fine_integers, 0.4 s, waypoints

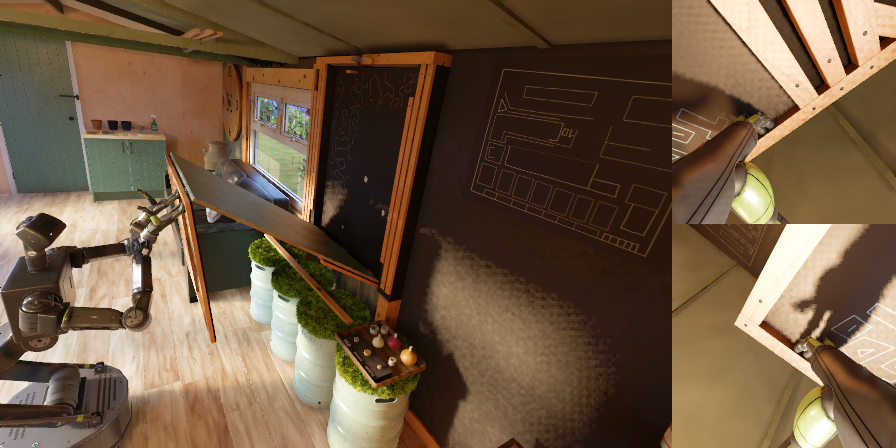R 473 -119 1266, -8 -3 100, 100 0 8, 96, tips 15 -36 106, 21 129 107, 1 132 107, -13 130 104, -30 124 85. L 474 107 1267, -6 2 100, -100 1 -6, 96, tips 15 36 106, 21 -130 107, 3 -131 108, -13 -131 105, -31 -125 83. Base. Camera 400 -1579 1761, 49 79 -37, 87 -49 11
47254,-11899,126585,834,-430,-15699,9600,1489,-3622,10640,2108,12940,10698,123,13227,10702,-1258,13049,10406,-3031,12387,8487,47433,10672,126701,-640,-303,15633,9600,1504,3640,10579,2070,-12991,10708,274,-13099,10778,-1256,-13055,10459,-3079,-12544,8271,0,0,0

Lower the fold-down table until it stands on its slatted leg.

43614,-12721,120958,1835,-851,-15603,9600,1540,-3617,10627,2104,12943,10703,488,12376,11406,-1261,13066,10395,-3057,12435,8448,43283,11470,121562,-1856,-818,15514,9600,1514,3628,10636,2061,-12974,10719,483,-10807,11785,-1250,-13072,10448,-3058,-12481,8332,-26,-2,-1
